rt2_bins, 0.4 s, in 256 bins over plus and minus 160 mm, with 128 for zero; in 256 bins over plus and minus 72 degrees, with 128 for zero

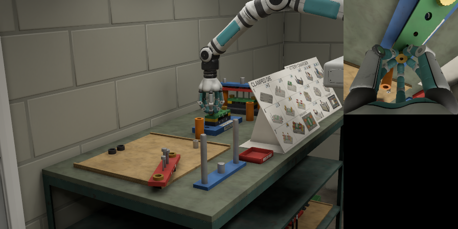R 740 -54 97, 0 0 -100, -93 36 0, 25, tips 0 -21 146, 22 -8 147, 13 17 146, -11 15 145, -17 -5 144. Base. Camera -247 1588 544, 58 -78 -23, -81 -58 -4

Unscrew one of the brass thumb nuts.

0 128 128 128 128 128 87 207 128 125 128 131 127 128 130 130 129 126 129 128 126 127 129 128 128 128
